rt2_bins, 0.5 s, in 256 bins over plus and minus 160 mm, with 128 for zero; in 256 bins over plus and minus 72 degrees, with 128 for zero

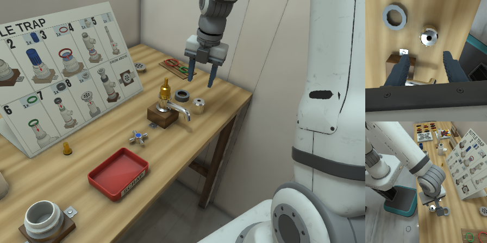R 543 -166 947, 1 0 -100, -80 -60 -1, 53. Camera 51 268 1332, 59 -47 -65, -53 -84 12

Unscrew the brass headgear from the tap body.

0 136 195 166 128 129 24 132
